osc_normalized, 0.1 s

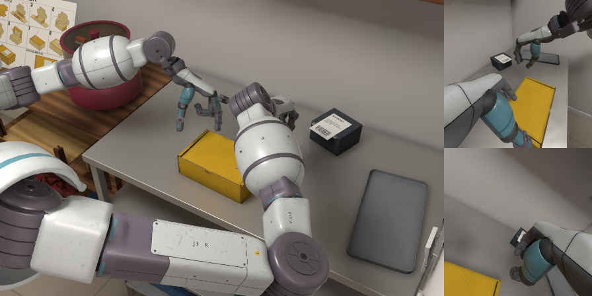R 813 -221 151, 16 0 -99, 98 -7 16, 30, tips 22 33 153, 29 82 155, 6 83 154. L 712 -14 146, -41 -27 -87, -75 64 15, 63, tips 21 0 154, 22 -112 156, 9 -55 92. Base. Camera -144 -809 1085, 58 48 -66, 63 -78 -2

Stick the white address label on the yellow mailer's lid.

[0.129, -0.052, 0.000, -0.004, -0.065, -0.033, 0.50, 0.000, 0.000, 0.000, 0.000, 0.000, 0.000, 0.000, 0.000, 0.000, 0.000, 0.000, 0.000, 0.000, 0.000, 0.000, -0.09, 0.000, 0.000, 0.000, 0.000, 0.000, 0.000, 0.000, 0.000, 0.000, 0.000, 0.000, 0.000]
